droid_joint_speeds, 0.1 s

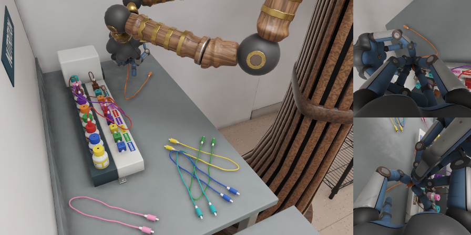R joints 24 31 -59 65 77 -75 3, 644 69 1041, -19 74 -65, 97 25 0, 12, tips 0 -18 162, 116 0 177, -3 14 161, -116 0 177. L joints 57 11 -64 96 44 -81 -16, 641 80 1068, 22 -60 -77, -85 27 -45, 1, tips 0 12 178, 10 0 178, 3 -8 180, -11 0 179. Torso joints 708. Base. Camera 219 988 1562, 19 -75 -63, -97 -24 1

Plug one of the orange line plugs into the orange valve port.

[0.00, 0.00, 0.00, 0.00, 0.00, 0.00, 0.00, 0.86, 0.000, -0.016, -0.002, 0.060, 0.000, -0.040, 0.000, 0.000, 0.000, -0.040, 0.000, -0.020, 0.00, 0.00, 0.00, 0.00, 0.00, 0.00, 0.00, 1.00, 0.000, -0.011, -0.001, -0.011, 0.000, -0.011, 0.000, 0.010, -0.011, 0.011, 0.000, -0.011, 0.000, 0.000, 0.000, 0.00]
